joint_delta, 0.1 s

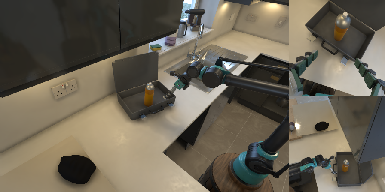R joints -9 0 98 0 62 0, 812 51 191, 47 7 -88, 15 -99 0, 116. Camera 378 796 864, 50 -58 -64, -72 -69 6

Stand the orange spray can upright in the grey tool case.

done
